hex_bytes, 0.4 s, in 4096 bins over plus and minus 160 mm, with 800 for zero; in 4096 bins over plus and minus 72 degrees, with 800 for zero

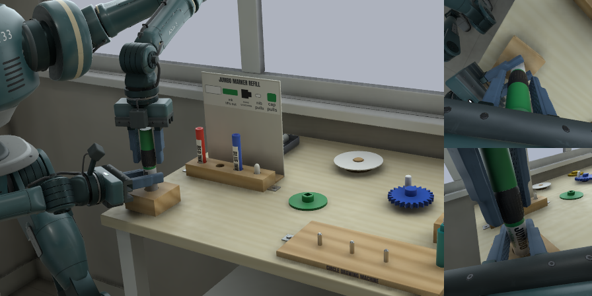R -187 606 1423, 85 9 52, 53 -1 -85, 25. L -193 562 1421, -1 100 -1, 98 1 -21, 39. Base. Camera 1433, -3 36 93, 100 7 0

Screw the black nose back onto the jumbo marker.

800800800800800800FFF7FF7FF8007F38035D8A63800800800
